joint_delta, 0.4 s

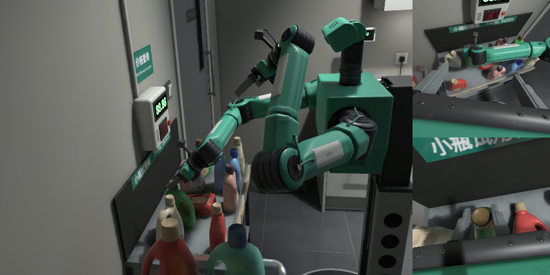R joints 79 -2 -92 77 -148 81 88, 702 147 1010, 74 -1 -67, -3 -100 -1, 33. L joints 99 55 -30 132 -78 106 51, 390 231 1407, 66 -34 -67, -47 -89 -1, 110. Torso joints 690. Base. Camera 308 1362 1716, 18 -91 -38, -98 -17 -7

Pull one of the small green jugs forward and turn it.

R523541514574525464440467 L502499500501501501502500 B500500500
